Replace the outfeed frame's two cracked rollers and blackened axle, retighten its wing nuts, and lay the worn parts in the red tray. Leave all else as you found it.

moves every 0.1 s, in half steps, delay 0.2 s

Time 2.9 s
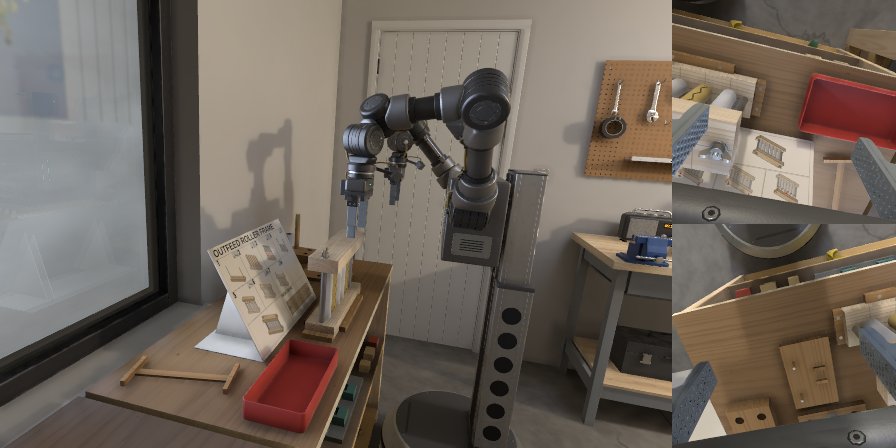C513 R557559607500600500473500404110e571480669 L515559482500600500473500404110e577478470

hold
R500496500 L500496500
R500486500e500486500 L500486500e500486500
R500472500e500472500 L500472500e500472500
R502460501e500460500 L502458501e500460500
R502450501e504454501 L502448501e501454503
R500444500e506450500 L500444500e503450505
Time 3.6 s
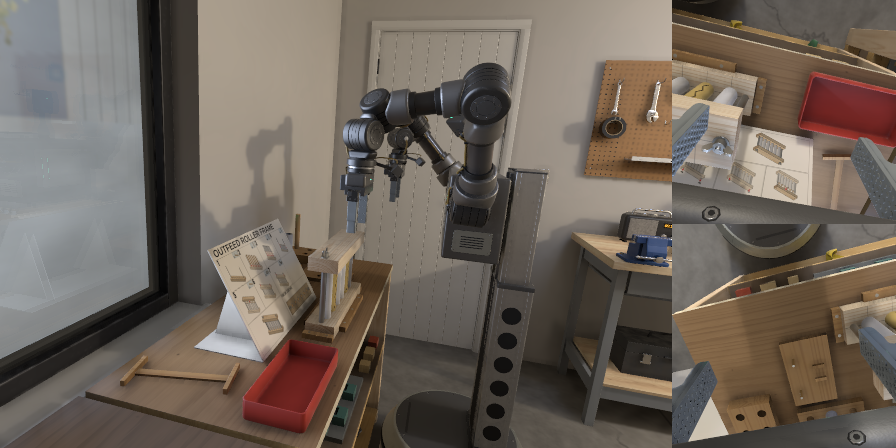C513 R556553607500600500473500404110e572475669 L515553482500600500473500404110e577474470

R499450502e502452501 L500450500e501452503
R499456502e500454500 L500456500e500454500
R500458500e498456499 L500458500e499456497
R500456500e500456500 L500456500e500456500
R502454501e500456500 L502456501e500456500
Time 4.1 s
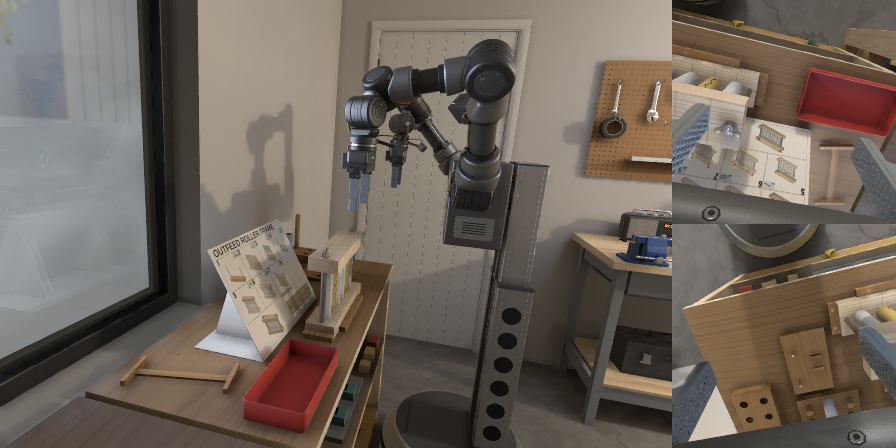C513 R556541607500600500473500404110e572463669 L515541482500600500473500404110e578462470

R502456501e500456500 L501456503e500456500
R500456500e500456500 L499454502e500456500
R500456500e500456500 L500454500e500454500
R500454500e500456500 L500456500e500454500
R500456500e498456499 L500456500e500456500
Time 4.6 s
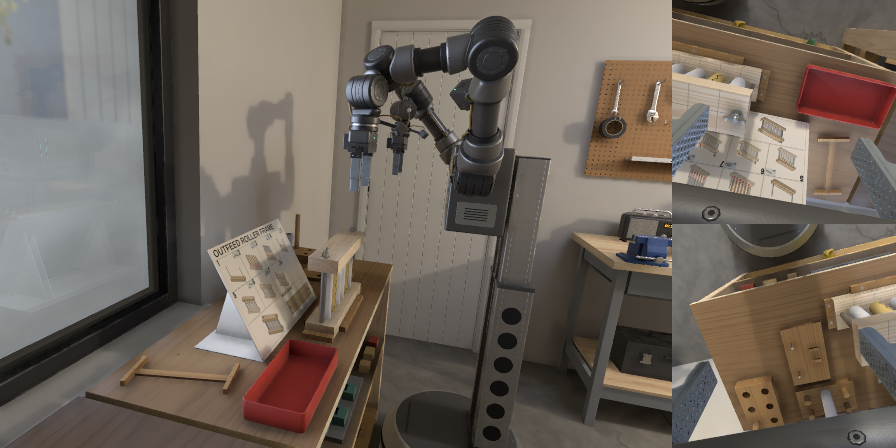C513 R557530607500600500473500404110e572452669 L515530482500600500473500404110e578451470

R500460500e497458501 L500460500e499458497
R500470500e494464500 L500470500e496464492
Re494478500 L502484501e498478493
R500496500
hold
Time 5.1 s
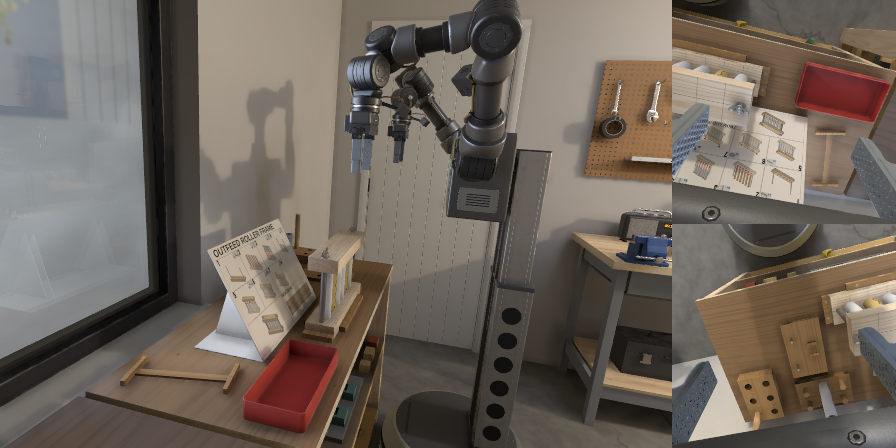C513 R557521607500600500473500404110e571442669 L515521482500600500473500404110e577441470

hold
hold
hold
B501500505
B502500518
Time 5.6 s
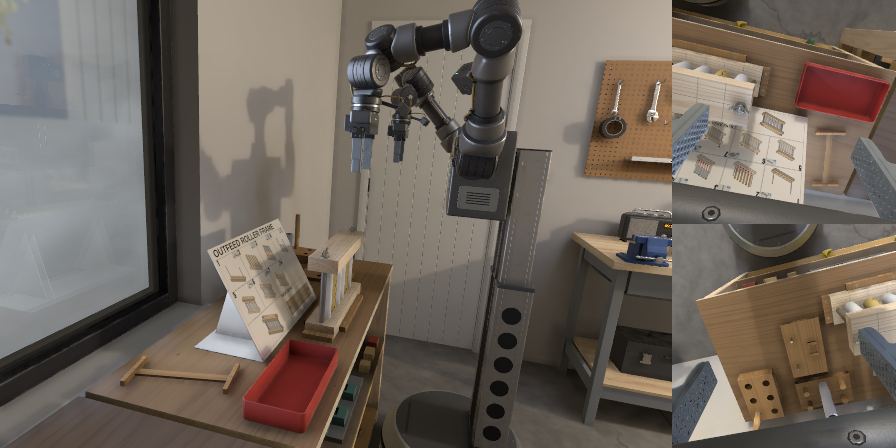C513 R557521607500600500473500404110e571442669 L515521482500600500473500404110e577441469

B503500534
B504500549
L502502494 B506500561
B507500569
L502500496 B507500572
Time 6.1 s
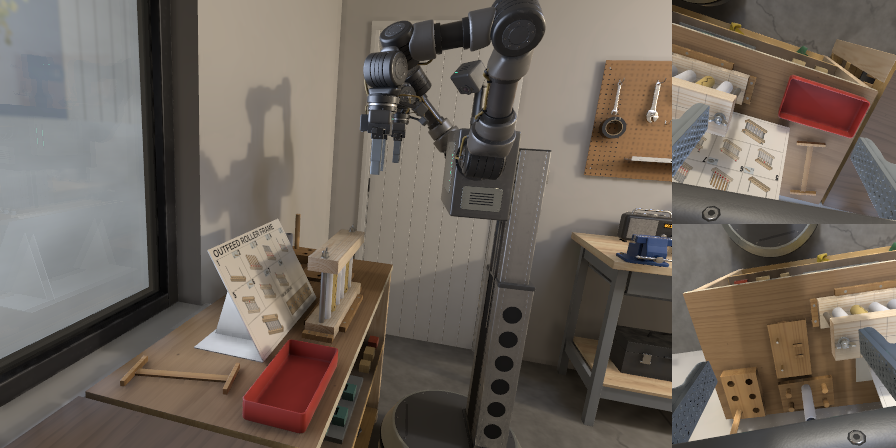C513 R553521597500600500486500401110e559442660 L528521467500600500486500401110e592441463

R500500500 B507501572
B506500565
B505500557
B504500545
L500498503 B503500530
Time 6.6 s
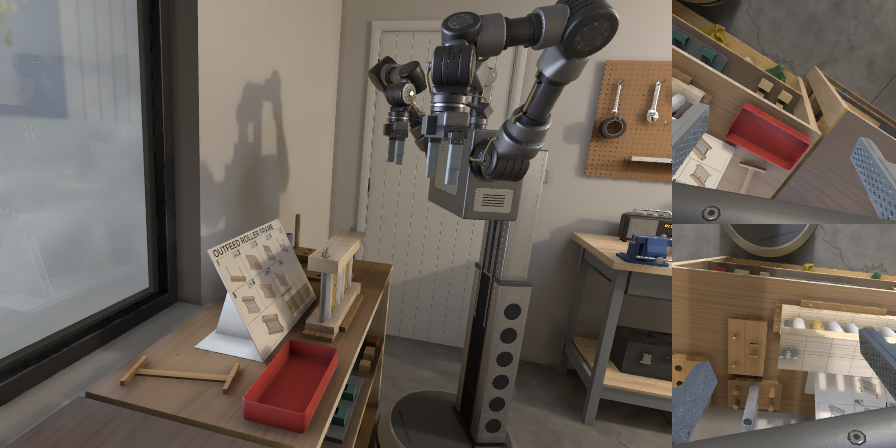C513 R549521577500600500511500401110e540442640 L557521445500600500511500401110e620441458

B502500513
R497500506 L495498506
hold
hold
hold
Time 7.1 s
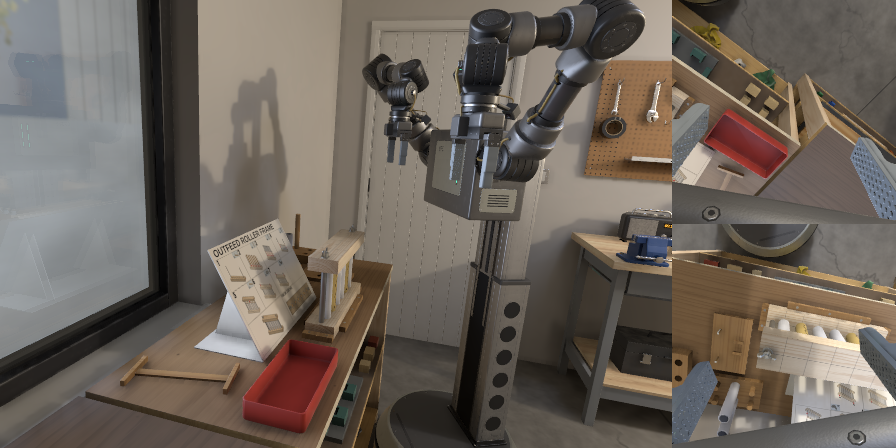C513 R549521573500600500516500401110e536442635 L564521442500600500516500401110e626441457

hold
hold
hold
hold
E499500
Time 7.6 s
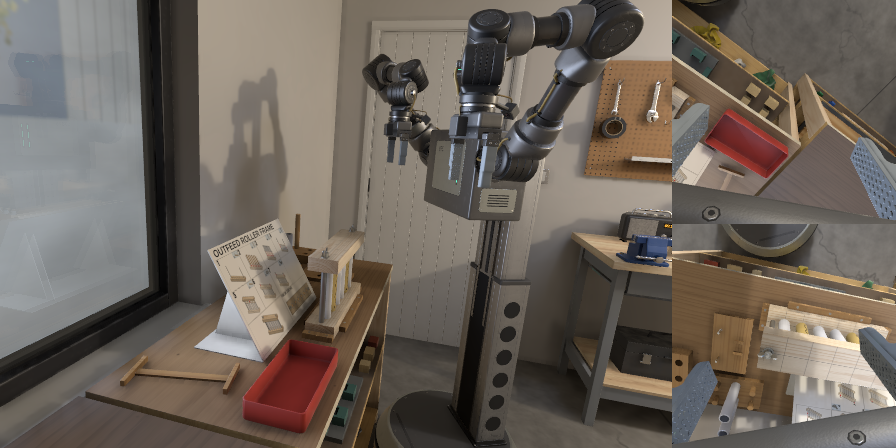C513 R549521573500600500516500401110e536442636 L564521442500600500516500401110e626441457

E485500
E460499
E437498
E431498
E448499
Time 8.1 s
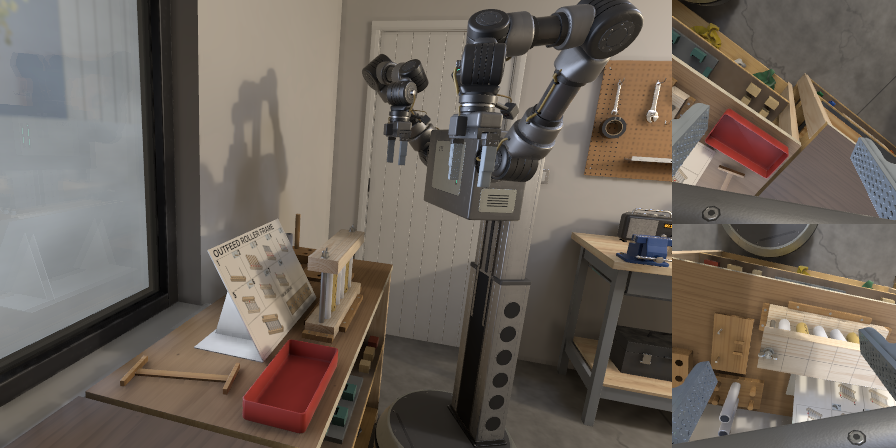C513 R549521573500600500516500401110e536442636 L564521442500600500516500401110e626441457

hold
hold
hold
hold
hold
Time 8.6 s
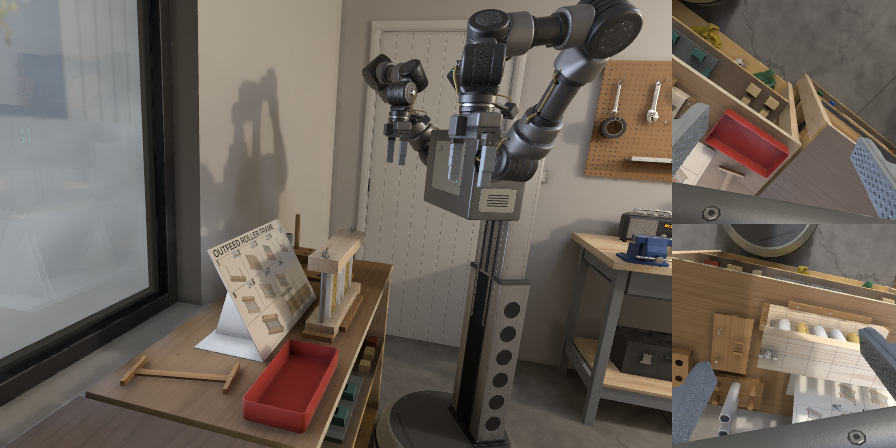C513 R549521573500600500516500401110e536442636 L564521442500600500516500401110e626441457

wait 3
L504502500502502501500
L507508499505504503500
L512514499511508505500
L513518500514512507500
L517522501518516509500e535542464
L517528506521520512500
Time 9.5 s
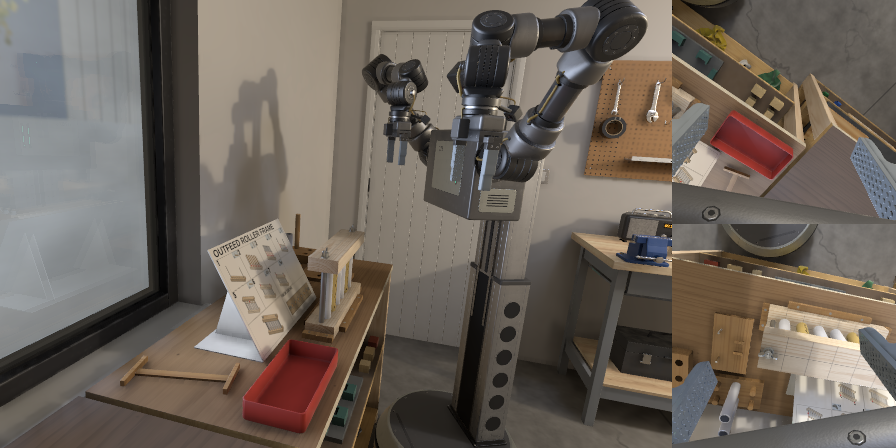C513 R549521573500600500516500401110e536442636 L565523442498600505512505401110e630445454

L515536510524524514500
L513542515527528517500e541572451
L508546521530532521500e539588446
L501550531532538526500e533600445
L492550540533542529500e522606449
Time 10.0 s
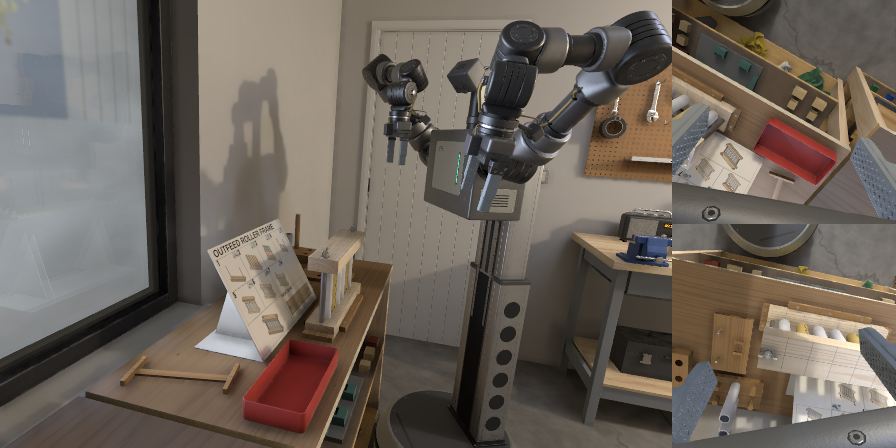C513 R549521573500600500516500401110e536442636 L569532444489596526491525404110e640461442

L482550551533548533500e506612450
L473550560534550536500e492620452
L463554564531546537500e479626457
L452560564529538532500e461630461
L440570556525526523500e441622470
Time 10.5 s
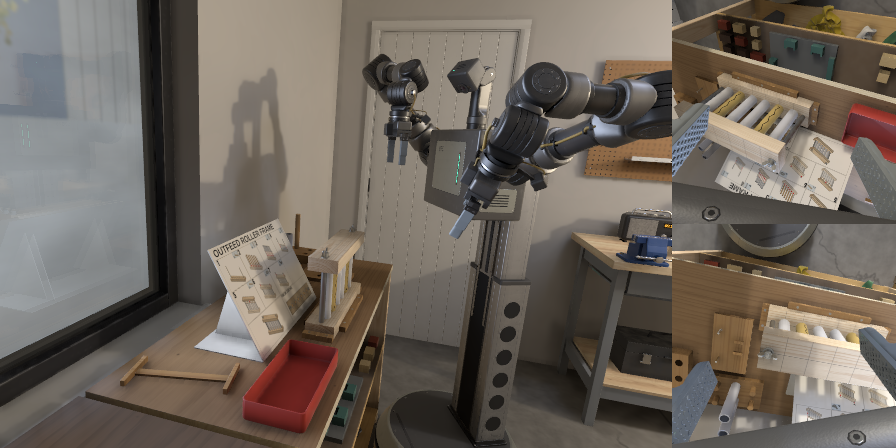C513 R549521573500600500516500401110e536442636 L565544456481579559446541427110e641490430

L430578553518518513500e424610479
L424578557510516507500e410596488
L421574569505518504500e396580495
L416564578500522504500e381560503
L419556581494526504500e374538513
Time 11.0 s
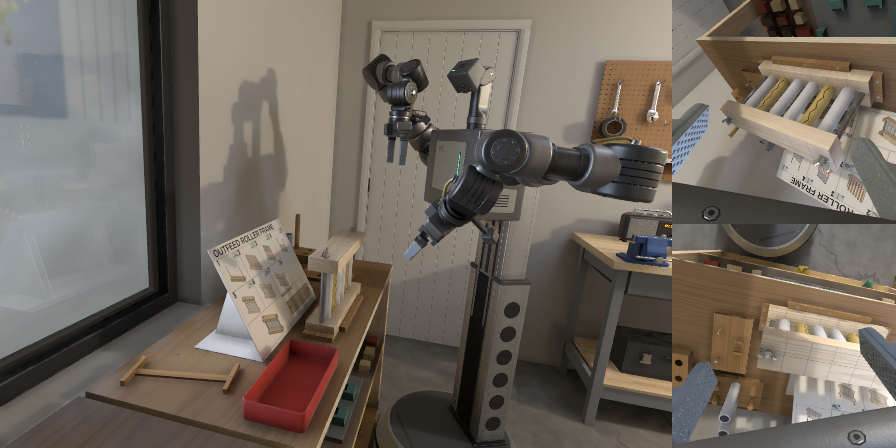C513 R549521573500600500516500401110e536442636 L549563470484565575426542448110e621517425

L422550580488528503500e367524523
L426540576480528504500e367500528
L430530568476530504500e373480539
L435522558471530506500e376464543
L438514546465528508500e387456550
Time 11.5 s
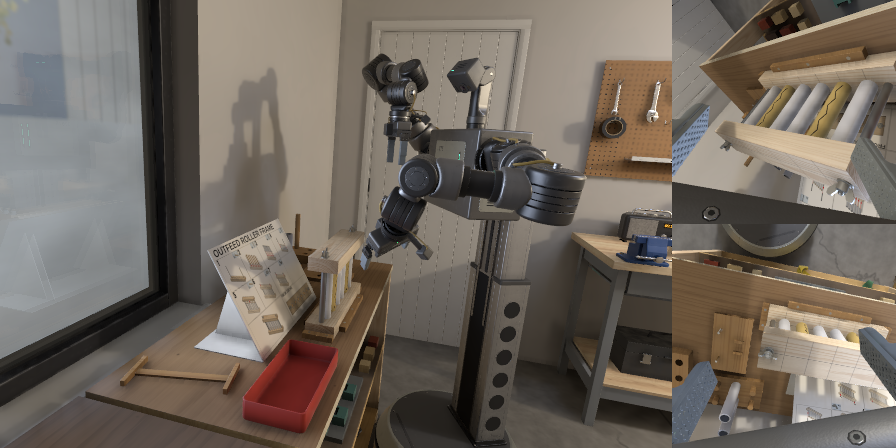C513 R549521573500600500516500401110e536442635 L530576490500571571414537463110e588521431

L442508532463526509500e396442550
L444498520460524510500e408432554
L448494506460522510500e421426558
L451486496459520512500e436426556
L455480487462516511500e447428555
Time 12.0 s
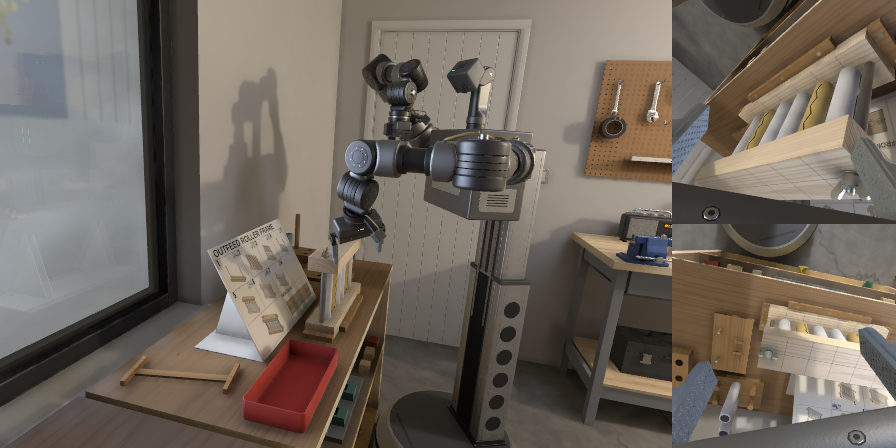C513 R549521573500600500516500401110e536442636 L514578498509589545405521476110e563506445

L458474482464514511500e457432553
L462472477466512510500e465436550
L466472477469510510500e475446543
L472472480474508508500e479454539
L477476483480506506500e488462530
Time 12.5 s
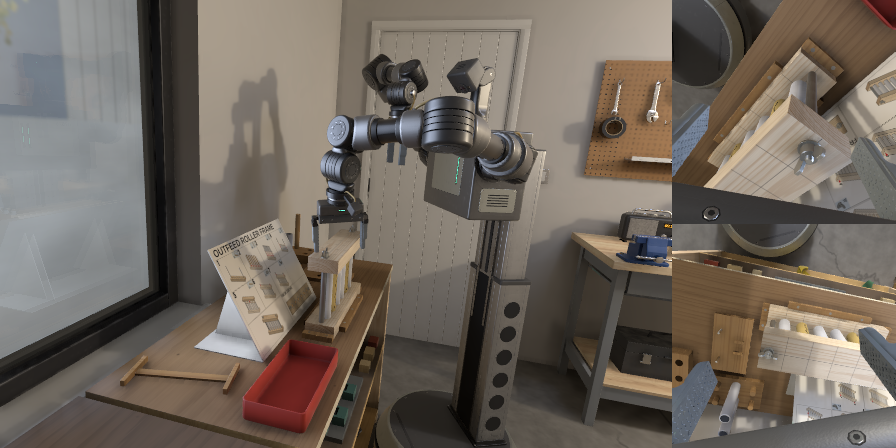C513 R549521573500600500516500401110e536442636 L504572495504599514401506485110e553490457

L485482486485504504500e492472521
L491488491489502504500e496482513
hold
hold
L500500500
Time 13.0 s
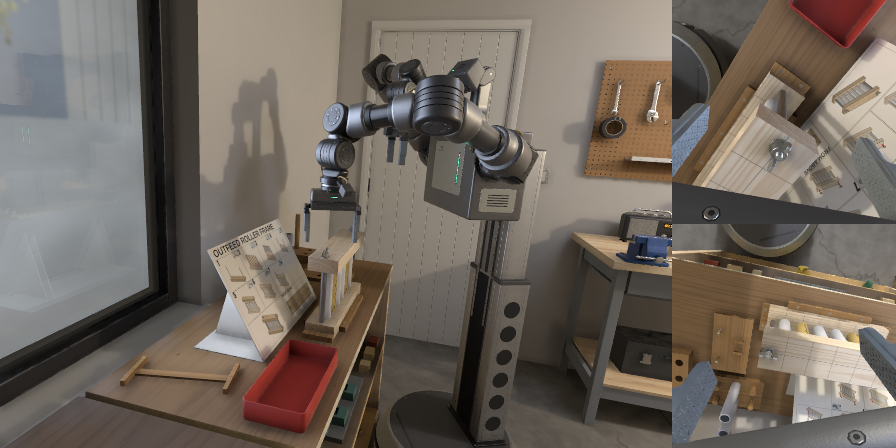C513 R549521573500600500516500401110e536442636 L499568491500600500401500488110e551484462

hold
hold
R496508503500506500460 L499502511500500500460
R491516505500516500460 L497506525500500500460e490492515
R484528506500526500460 L493514543500500500460e482488529
R476536508500534500460 L490518557500500500460e477492535
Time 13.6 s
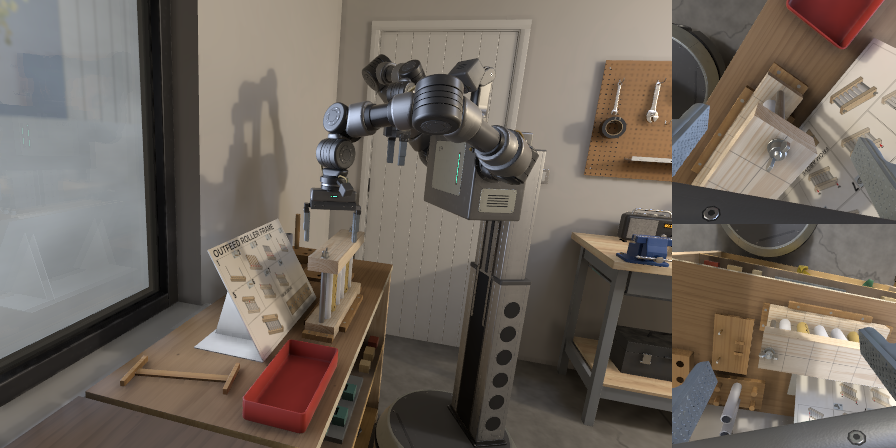C513 R548523573500600500512500401105e535443636 L499568493500600500401500488096e550484463

R473542509500538500460 L492516554500500500460e476504531
R473542509500538500464 L494510537500500500473
R476542508500538500500 L498504519
R477540507500538500500
R477542507500540500500
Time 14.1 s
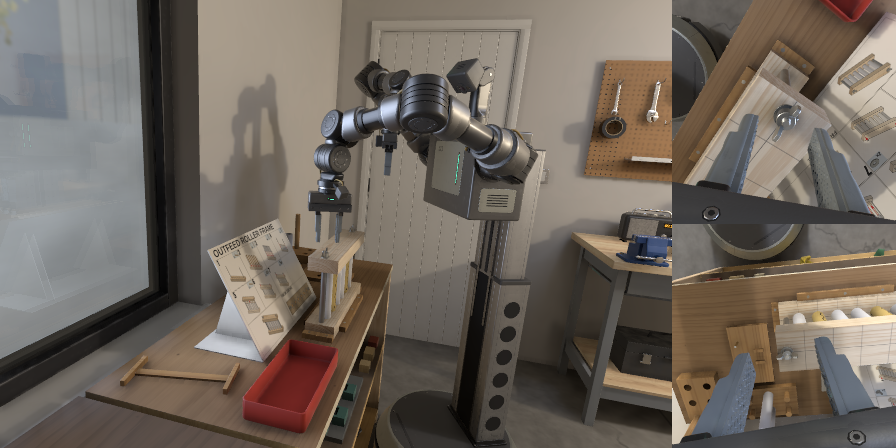C513 R542533576500600500481500402040e528450636 L497571503500600500401500488040e545483470

R476542508499538502500
R474540508499538502500
R473540509500538500500 L500500500
R474542508500538500500
R476542508500538500500
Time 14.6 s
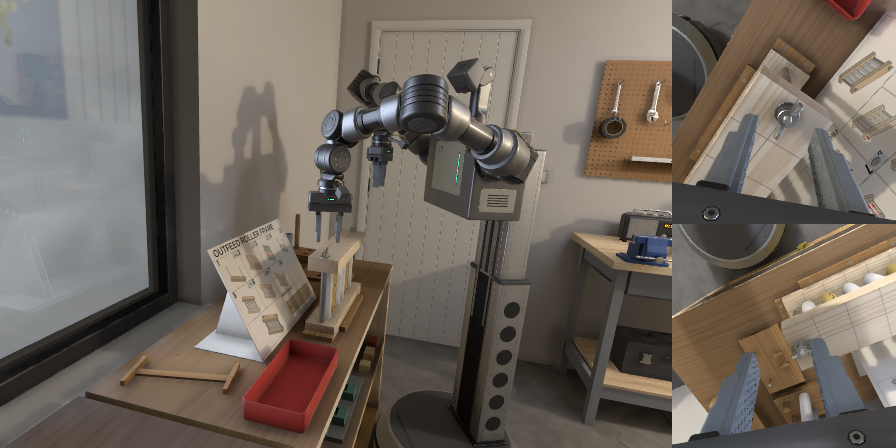C513 R536543577500600500449500414040e522458636 L497571503500600500401500488040e545483470

R477542507500540500500
R476542508500540500500
R476542508499538502500
R475542510499538502500
R473540509500538500500
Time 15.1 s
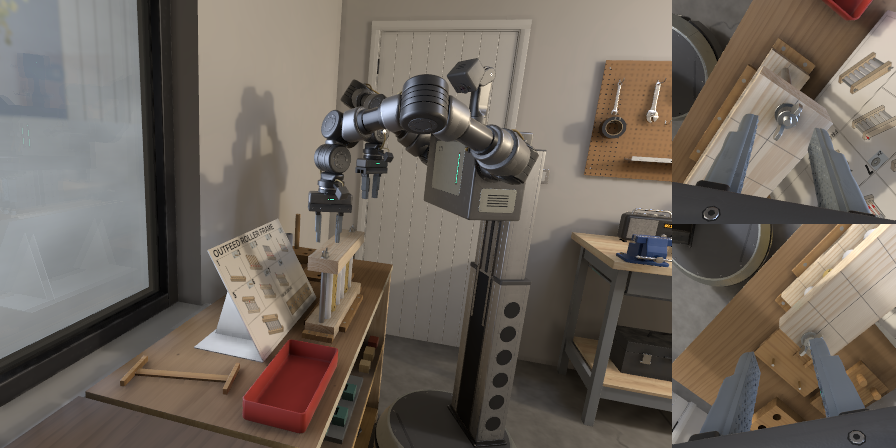C513 R530554579500600500423500436040e516467637 L497572503500600500401500488040e545483470

R474540508500538500500
R476542508500538500500e488528503
R476542508499538502500
R476542508499538502500
R477540507500538500500
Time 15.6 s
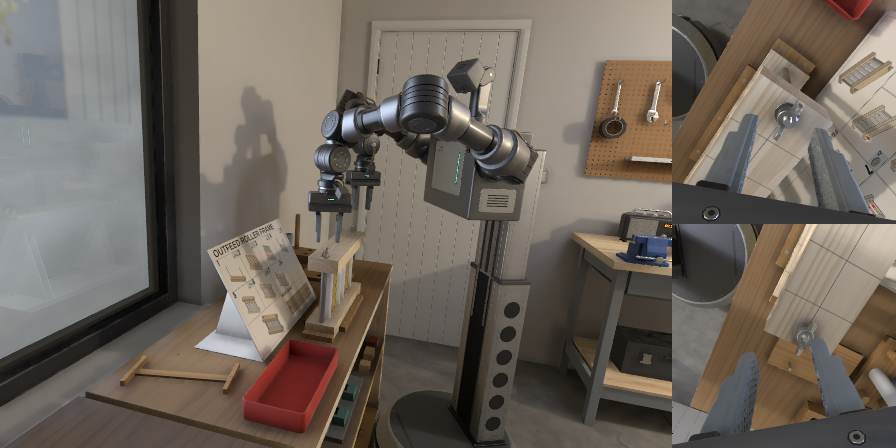C513 R523564582500600500406500465040e512475638 L497572503500600500401500488040e545484470

R481532507500530500500
R485522504500522500500
L500500500
hold
R502500501
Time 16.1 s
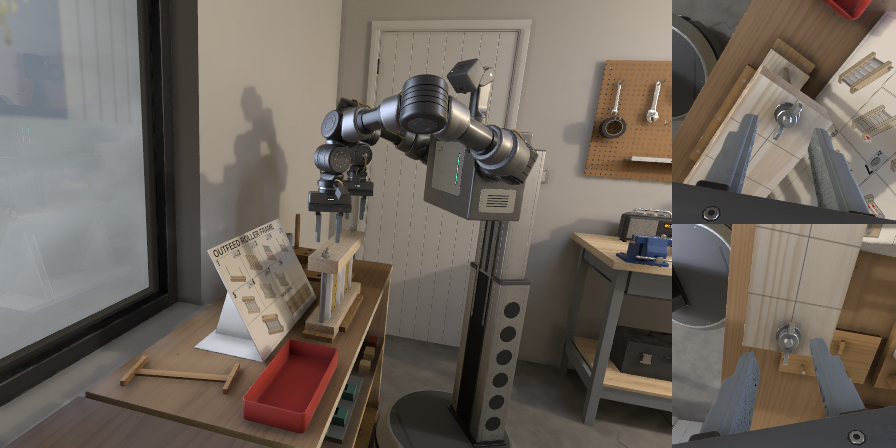C513 R519572583500600500401500487040e510481639 L497572503500600500401500488040e545484470

hold
hold
R497510501500500500497 L499510502500502500497
R496522503500500500497 L496522503
R496534503 L496534505500502500500
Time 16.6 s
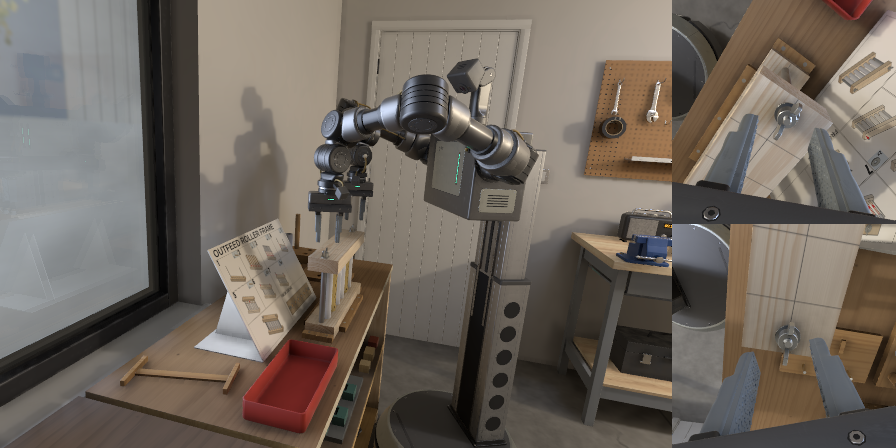C513 R519572583500600500401500487037e510482639 L497572503500600500401500488040e545484470

R496538503 L496538505500502500500
R496534503 L496536503
R499528502 L500528500
R502516501 L502516501
hold
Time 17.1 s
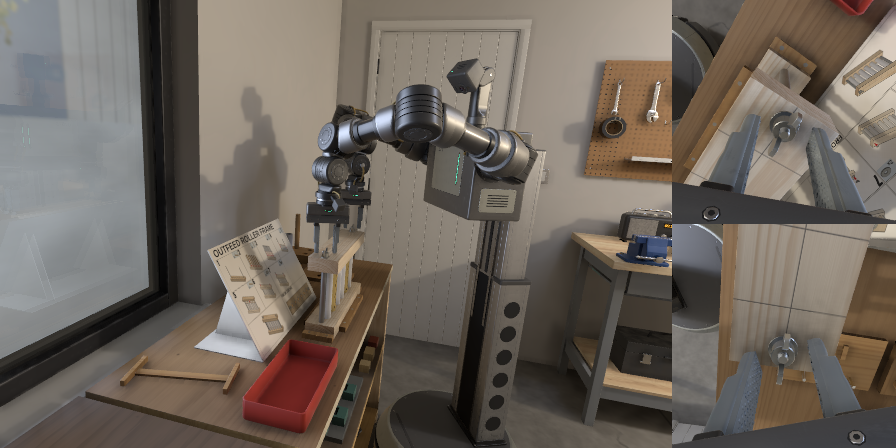C513 R518581584500600500401500487037e508488639 L496581504500600500401500490037e543489471

L500498500
hold
R500498500500498500463 L500498500500500500463
L500500500
hold
hold
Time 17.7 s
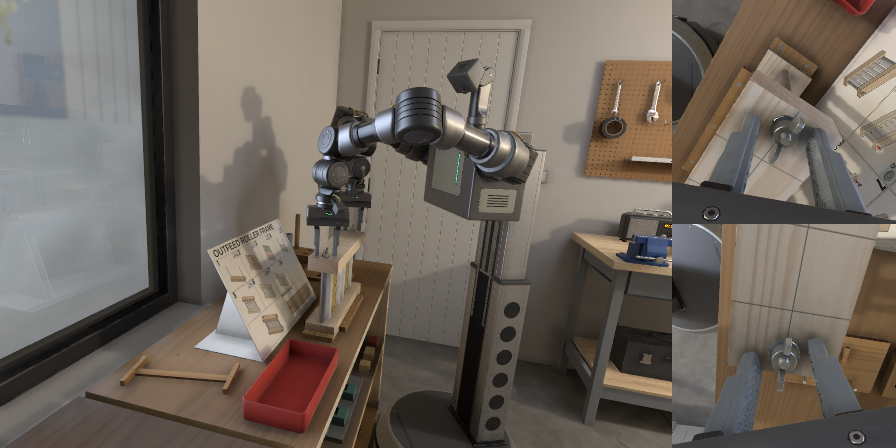C513 R518581584500600500401500487035e508488639 L496581504500600500401500490034e543490470

hold
hold
R500500500500480500500 L500500500500480500500
R500500500500444500500 L500500500500442500500
R500500500500412500500 L500500500500412500500e500510496
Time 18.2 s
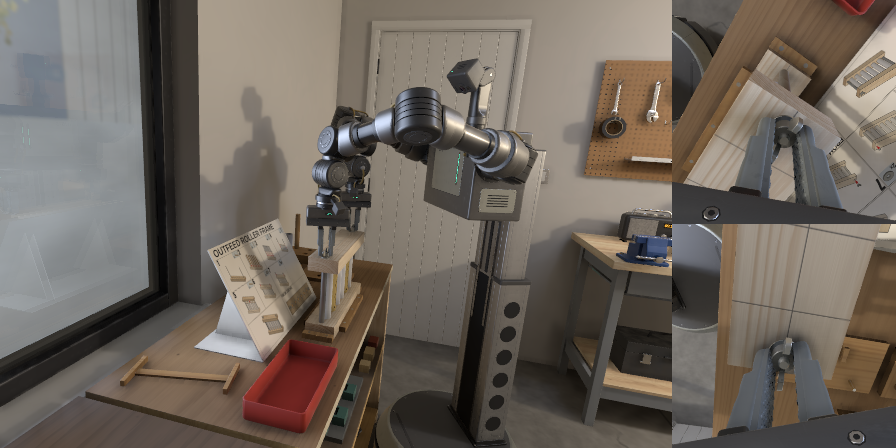C513 R518581584500600500401500486016e508488639 L496581504500600500401500489016e543490470

R500500500500400500500 L502500501500400500500e500498500
R500500500500420500500 L502500501500420500500
R500500500500458500500 L502500501500458500500
hold
hold
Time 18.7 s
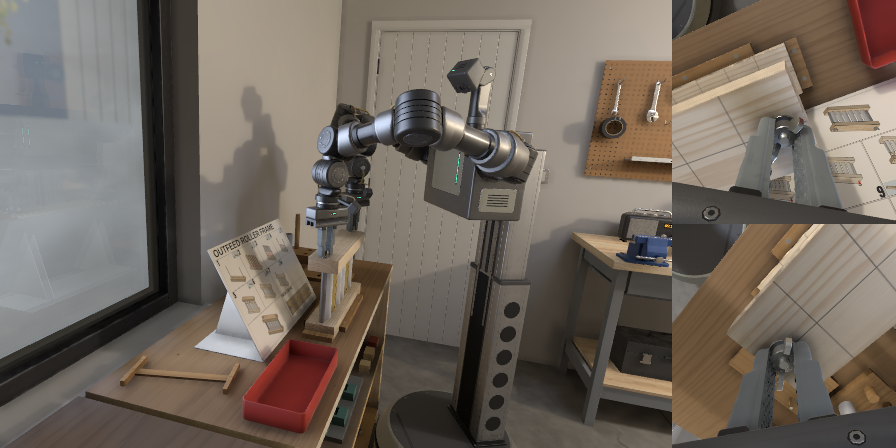C513 R518581583500600500431500428016e508486638 L496581504500600500429500430016e542491470

hold
R500500500500500500532 L502500501500502500532
Le502492501
hold
hold
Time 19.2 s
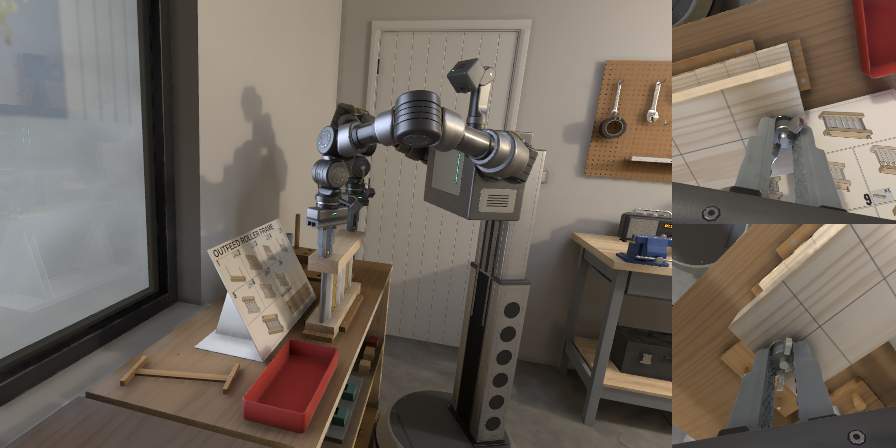C513 R518581583500600500433500426016e508486638 L496581504500600500430500428030e542491470

hold
hold
R490498502 L512498499
R472494502500502500500 L530494497
R459494498 L544492501
